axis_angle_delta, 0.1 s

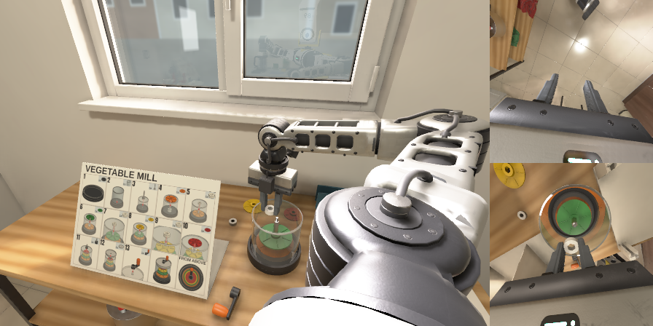R 241 -524 977, 0 -1 -100, -100 2 0, 25. L 350 251 1139, 0 0 -100, -50 87 0, 49. Base. Head -62 29. Camera 82 -80 1373, 41 -77 -49, -88 -47 0

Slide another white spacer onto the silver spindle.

right position: -1.2 0.8 -0.6; rotation: 0.91 0.40 0.09 0.3; gripper: 0.1
left position: 0.0 0.0 0.0
